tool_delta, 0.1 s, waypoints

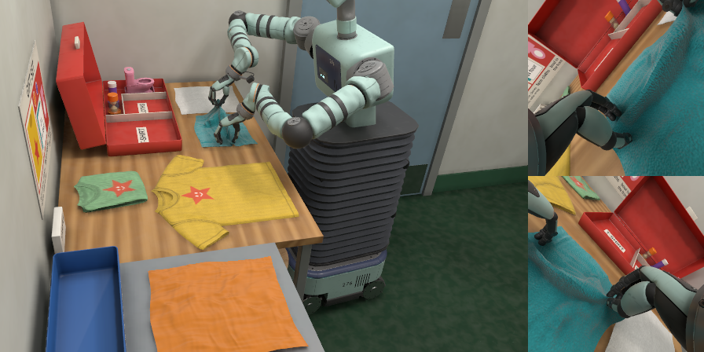R -107 822 1732, 0 100 0, -96 0 -27, 0, tips 13 37 102, 19 46 105, 3 47 104. L -63 879 1568, 0 100 0, 98 0 19, 33, tips 13 -18 104, 18 -63 105, 3 -65 105. Base. Camera 1671, 4 55 84, 100 -7 0

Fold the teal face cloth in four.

R500500500501500499500t502512495i498488495m500498498 L500500502500500500496t500496500i500502501m500501500 B500500500
